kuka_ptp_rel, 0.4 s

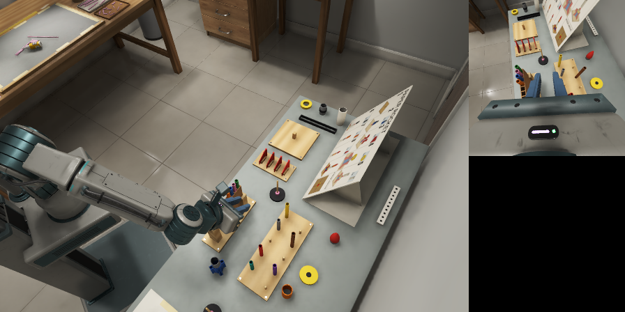R joints 72 34 18 93 49 47 78, 500 -434 999, 72 15 -68, 20 -98 0, 24. Torso joints 474. Base. Camera 336 -794 1785, 25 52 -81, 82 -56 -11

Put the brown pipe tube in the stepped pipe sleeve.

PTP_REL {A1 -3.31, A2 11.62, A3 -2.30, A4 -10.78, A5 1.82, A6 -6.49, A7 2.72}
